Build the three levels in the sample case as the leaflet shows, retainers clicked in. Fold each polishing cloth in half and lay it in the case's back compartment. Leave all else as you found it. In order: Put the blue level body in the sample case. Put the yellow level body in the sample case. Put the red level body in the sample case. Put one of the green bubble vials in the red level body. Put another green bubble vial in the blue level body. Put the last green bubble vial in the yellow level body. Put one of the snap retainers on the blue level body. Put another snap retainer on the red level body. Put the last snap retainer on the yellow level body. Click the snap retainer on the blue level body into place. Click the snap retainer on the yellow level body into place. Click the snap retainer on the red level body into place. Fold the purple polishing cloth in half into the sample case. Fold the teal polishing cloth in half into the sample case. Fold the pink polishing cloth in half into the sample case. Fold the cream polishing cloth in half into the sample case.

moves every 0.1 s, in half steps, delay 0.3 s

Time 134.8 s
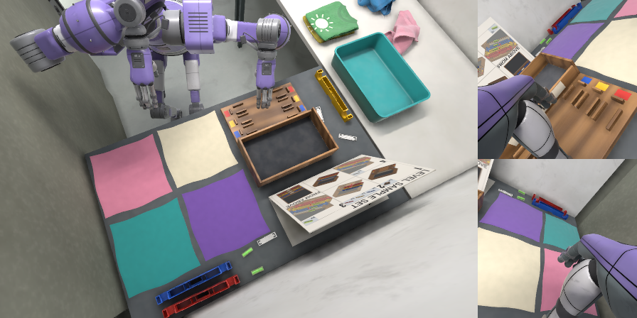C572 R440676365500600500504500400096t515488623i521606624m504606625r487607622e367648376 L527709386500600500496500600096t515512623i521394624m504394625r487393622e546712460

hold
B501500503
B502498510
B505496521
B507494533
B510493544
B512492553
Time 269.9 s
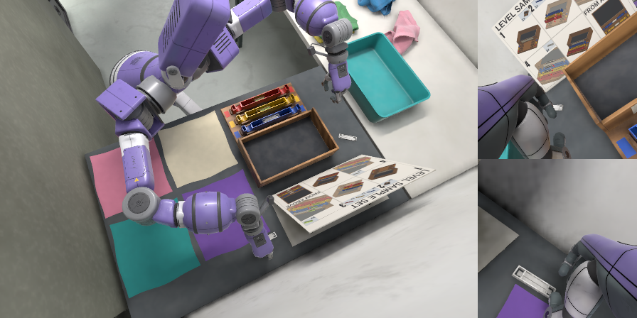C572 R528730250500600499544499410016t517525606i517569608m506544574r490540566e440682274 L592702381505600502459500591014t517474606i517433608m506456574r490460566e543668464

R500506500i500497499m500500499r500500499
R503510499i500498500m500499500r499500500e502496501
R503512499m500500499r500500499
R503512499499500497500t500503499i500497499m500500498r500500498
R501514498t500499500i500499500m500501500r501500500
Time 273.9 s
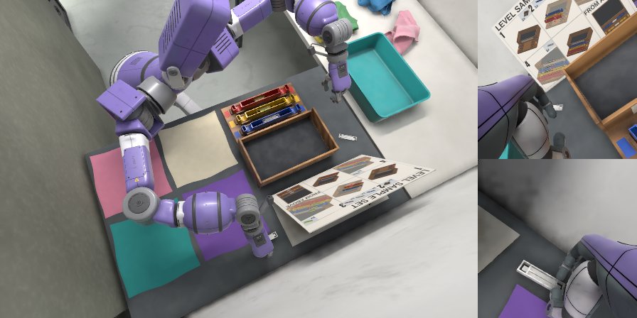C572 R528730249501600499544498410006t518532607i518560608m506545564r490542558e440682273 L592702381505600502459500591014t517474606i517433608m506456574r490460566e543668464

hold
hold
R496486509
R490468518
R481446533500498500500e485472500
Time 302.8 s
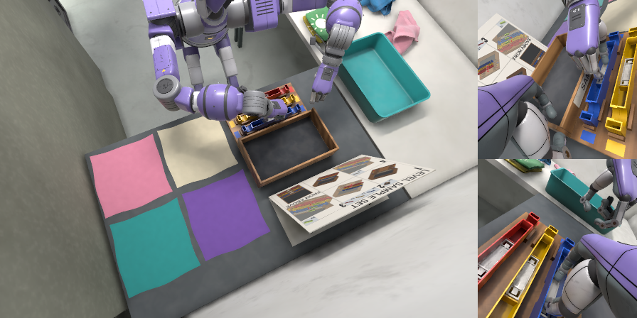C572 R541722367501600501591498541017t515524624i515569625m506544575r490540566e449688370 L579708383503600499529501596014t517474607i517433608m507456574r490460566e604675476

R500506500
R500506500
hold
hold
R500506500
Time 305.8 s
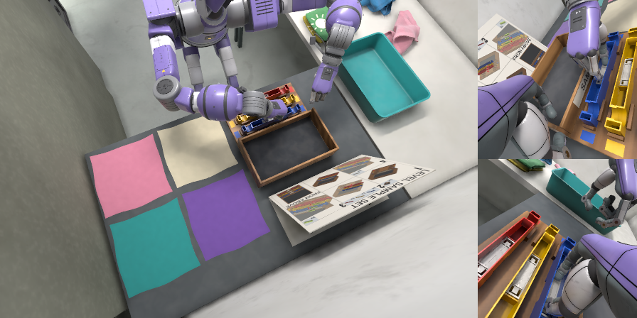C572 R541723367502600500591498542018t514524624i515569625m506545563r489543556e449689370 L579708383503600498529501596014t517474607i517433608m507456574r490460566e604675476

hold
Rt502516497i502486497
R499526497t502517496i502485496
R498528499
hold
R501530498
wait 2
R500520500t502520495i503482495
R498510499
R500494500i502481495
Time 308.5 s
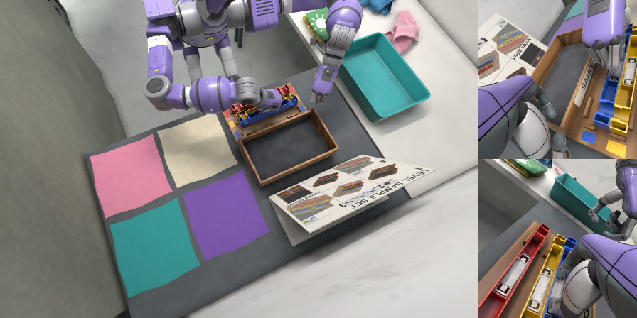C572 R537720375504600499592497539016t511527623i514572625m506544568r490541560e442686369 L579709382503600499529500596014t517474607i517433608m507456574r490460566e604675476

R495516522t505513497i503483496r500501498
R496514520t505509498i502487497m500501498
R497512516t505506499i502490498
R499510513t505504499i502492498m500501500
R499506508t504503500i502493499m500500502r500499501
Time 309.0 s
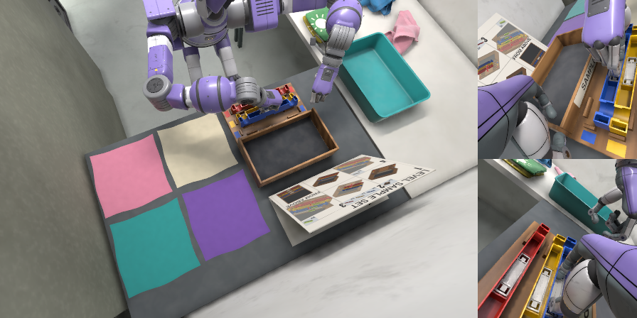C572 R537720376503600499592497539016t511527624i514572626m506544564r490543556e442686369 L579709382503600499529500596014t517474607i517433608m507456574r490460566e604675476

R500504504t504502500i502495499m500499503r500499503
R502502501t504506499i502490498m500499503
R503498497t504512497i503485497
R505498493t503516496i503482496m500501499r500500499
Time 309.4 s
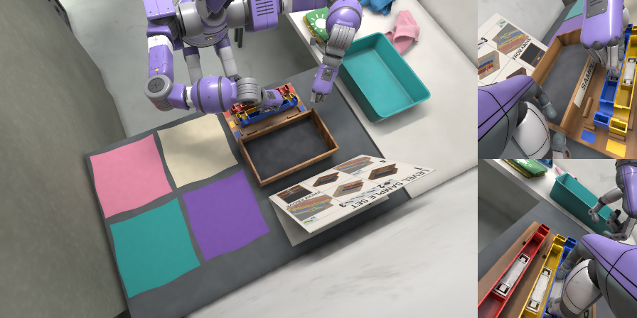C572 R537720375502600499592498540017t512526624i514572625m506545564r490543556e443687369 L579709383503600499528500596014t517474607i517433608m507456574r490460566e604675476

R504496491t503518495i503480495m500501498
R504496491t501512497i501487497m500500497r500501498
R504496491t501506499i500494499m500500498r500501498
Rt501504499i500495499m500500501r499500500
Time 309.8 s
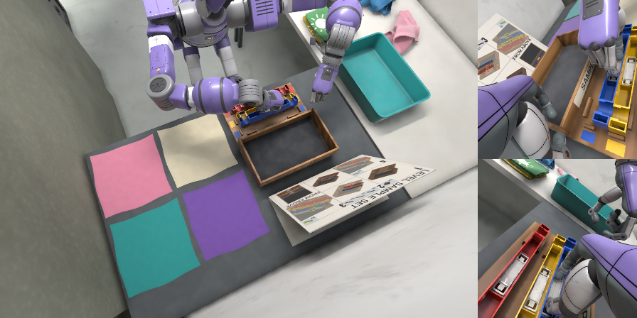C572 R538720374501600500591499542017t514525624i515570625m506544565r490542558e445687369 L579708383503600499528501596014t517474607i517433608m507456574r490460566e604675476

Ri501496499m500500502r500499502
Rm500499503r500499503
Rm500499503
Ri500495499
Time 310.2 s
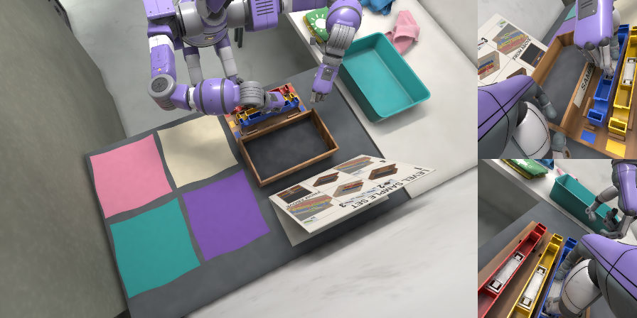C572 R538719373501600501591498542018t515525624i515570625m506545564r490543557e446687369 L579708383503600499529501596014t517474607i517433608m507456574r490460566e604675476

Rt501509498i501491498m500501500
R502500496502500501500t501510498i501490498m500501498r500500498
R502500494506500502500m500500497
R504500491508500506500m500500497r500501497
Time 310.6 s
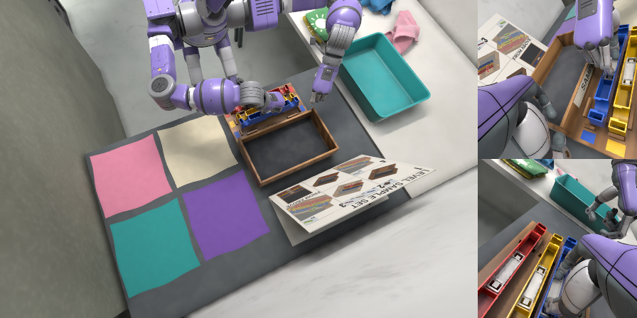C572 R538719373501600501591498542017t515525624i516570625m506544567r490542559e446687369 L579709383503600499529501596014t517474607i517433608m507456574r490460566e604675476

R506500487510500507500t501509498i501491498
R509500484512500507500m500501498
R509500484514500508500
R509498484512498507500
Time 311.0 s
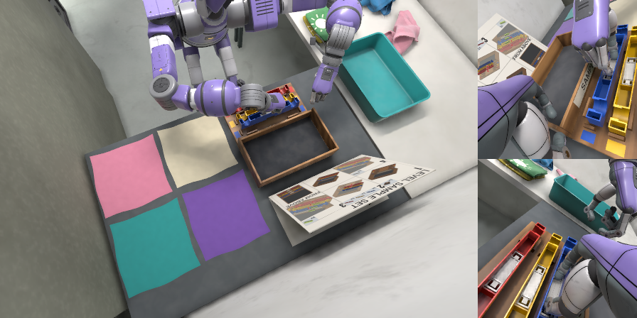C572 R539719372499600505591499542018t515525624i516570625m506544564r490543557e449687370 L579709383503600499529500596014t517474607i517433608m507456574r490460566e604675476

R506498485512498507500t500508498i500492498
R506502487511500505500
R504504491509500504500m500500501
R502506494
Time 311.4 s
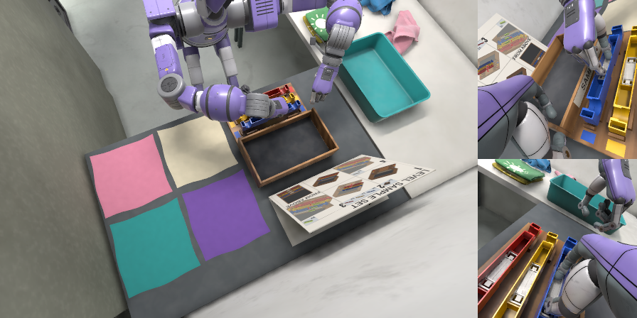C572 R540719369494599514591500543018t515525624i516570625m506545563r490543556e456687371 L579709383503600499528500596014t517474607i517433608m507456574r490460566e604675476

Rt501509498
R501504498t501510498i502491498
Ri502490498m500500499
Rt501511498
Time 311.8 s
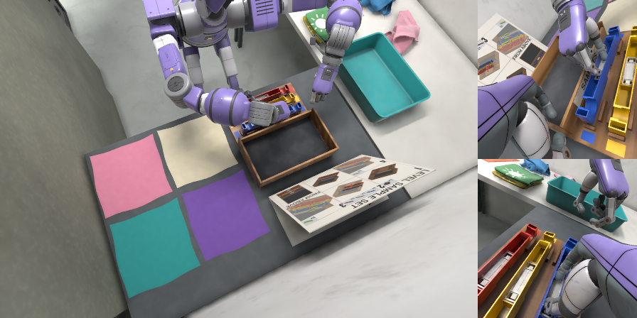C572 R541720367491598519590500543018t515524624i515570625m506545563r490543556e459688372 L579709383503600499529500596014t517474607i517433608m507456574r490460566e604675476

Rt501512498i501489498
Rt501512497i501488497
R500502500
R500504500t501509498i501491498
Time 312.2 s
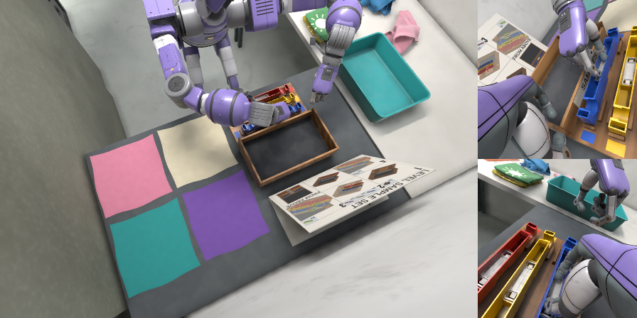C572 R541720367491598519590500543018t515524624i516570625m506545563r490543556e459688372 L579709383503600499529501596014t517474607i517433608m507456574r490460566e604675476

R500506500t501507499i501493499
R500506500t500506499i500494499m500500501r500500501
R500506500m500499502
R500506500t500505499i500496499m500499503r500499502
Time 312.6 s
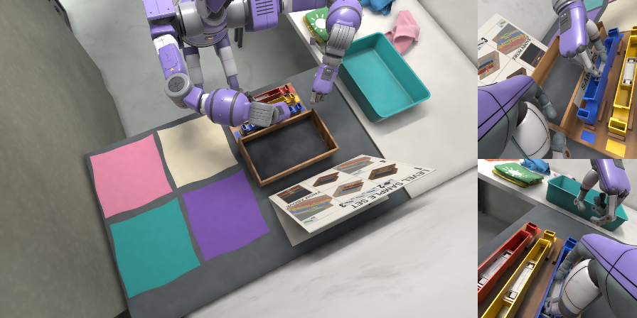C572 R541721367491598519590500543018t515524624i515570625m506545563r490543556e459689372 L579709383503600499529501596014t517474607i517433608m507456574r490460566e604675476

Rt501504499m500499503r500499502
Ri501497499m500500503r500499503
Rt501503499m500500503
Rt500504499r500499502
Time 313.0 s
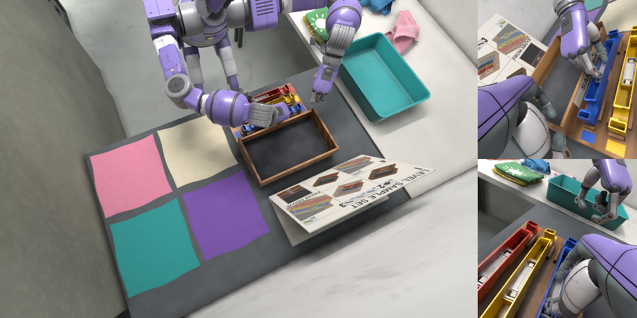C572 R541722367491598519590500543018t515524624i515570625m506544564r490543557e458689372 L579709383503600499529501596014t517474607i517433608m507456574r490460566e604675476

Rt501508498i501492498
R500502500t501515497i502485497m500500499r500500499
R500504500t502524493i503477493m500500498r500501498
R500506500t502526492i503475492m500500497r500501497
R500506500t502523493i503478493m500500497
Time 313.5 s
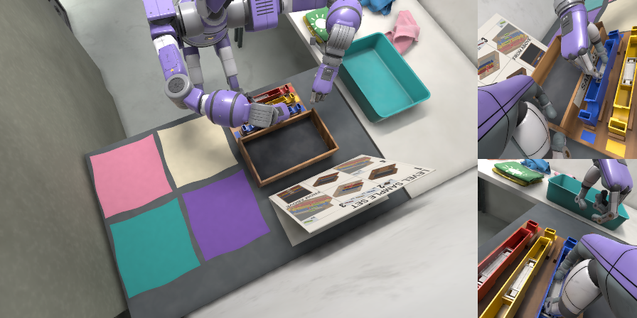C572 R541722367491598519591500543018t515524624i515570625m506544568r490541561e458689372 L579709383503600499529501596014t517474607i517433608m507456574r490460566e604675476

R500506500t501517495i502483495m500500497r500501498
R500506500t501513497i502487497m500501498r500501498
Rt501510498i501490498
Rt500508498i500492498m500501499
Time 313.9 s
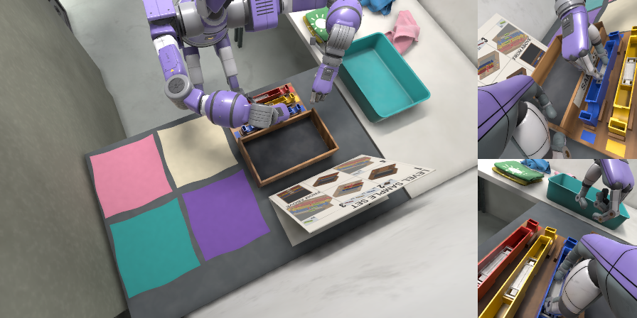C572 R541723367491598519591500542017t515525624i516570625m506544565r490542558e458690372 L579709383503600499529501596014t517474607i517433608m507456574r490460566e604675476

Rt500506499i500494499
Rt500505499i500495499m500500502r500499502
Rt500506499i500494499
R498504499502500496500m500499502
R498502499503500493500t501508499i501493499e486506496
R496502498505500489500e481506494
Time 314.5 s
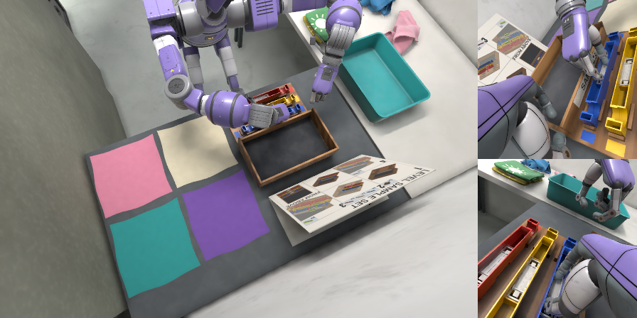C572 R541723367491598519590500543018t515524624i515570625m506545564r490543557e458690372 L579709383503600499529501596014t517474607i517433608m507456574r490460566e604675476

R498502499507500488500t501506499i501494499
R498504499507500488500t500504499i500498499
R500504500506500487500t499497500i499505501m500499509r500497507
R499504502505500489500
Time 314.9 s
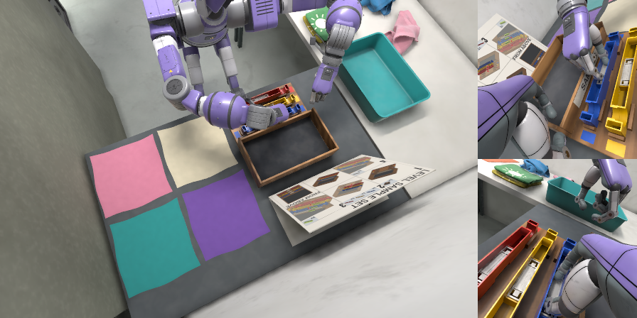C572 R541723367496598521590494542013t516526624i516565625m506544565r490542558e455691371 L579708383503600499529501596014t517474607i517433608m507456574r490460566e604675476

R499504502505500489500t499497500m500500508r500499507
R500506500m500500502
Rm500501501
hold
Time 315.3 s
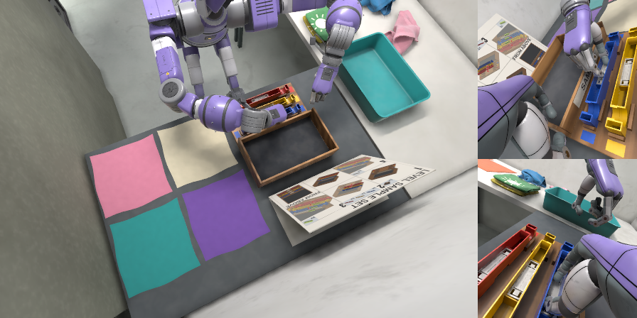C572 R541723367504597525590486542016t515525624i515569625m506543573r490539564e452694370 L579709383503600499529501596014t517474607i517433608m507456574r490460566e604675476

Rt499498501
hold
R499506502495500496500
R498506504488500493500
R498506504483500493500
R500506504482498492500t498498501
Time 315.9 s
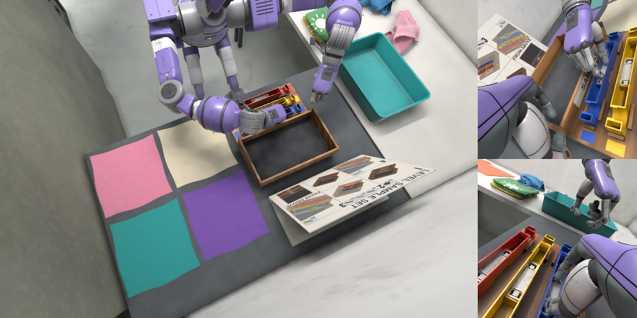C572 R541722367506597525589483542017t516524624i515569626m506544574r490540566e451695370 L579708383503600499529501596014t517474607i517433608m507456574r490460566e604675476

R499506502482498490500
R499504502482500490500
R499502502
R500496500
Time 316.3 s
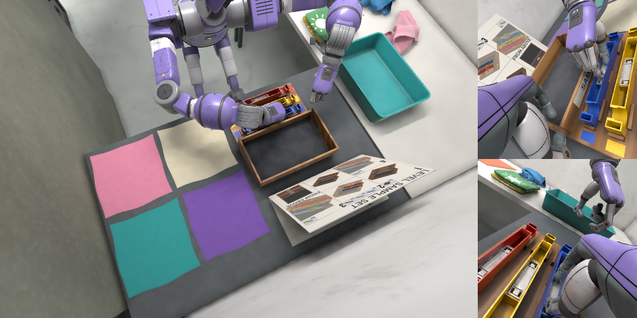C572 R541722367511598514588484544018t516524625i515569626m506544574r490540566e447695369 L579708383503600499529501596014t517474607i517433608m507456574r490460566e604675476

R501492498t497499500
R500490500t499500500
Rt501501499
hold
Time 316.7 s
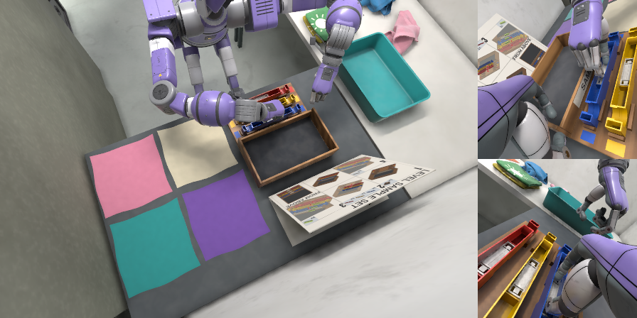C572 R541722367514599508588484545018t514523625i515569626m506544574r490540566e445694369 L579709383503600499529501596014t517474607i517433608m507456574r490460566e604675476

R500500500
hold
R500498500
R502492501
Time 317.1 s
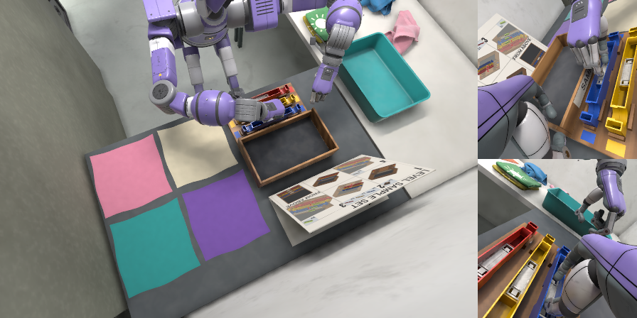C572 R541721367515599508588483545017t515524624i515569626m506544574r490540566e445694369 L579709383503600499529501596014t517474607i517433608m507456574r490460566e604675476

R502486501
R503480508
R503478514
R502484527501502498500e487486499
R499492537501504498500
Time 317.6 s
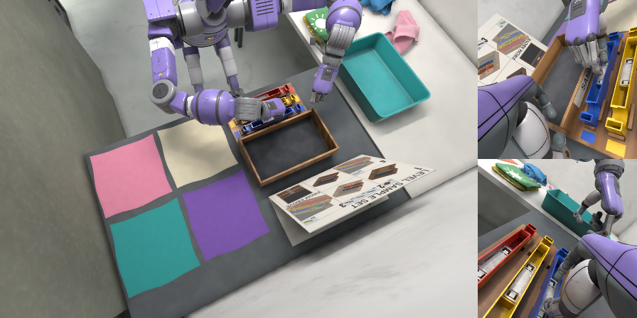C572 R541718368515599508588483545018t515524624i515569626m506544574r490540566e446693369 L579709383503600499529501596014t517474607i517433608m507456574r490460566e604675476

R497498542501504498500
R498502540501504498500
R499510537501504498500
R499516528
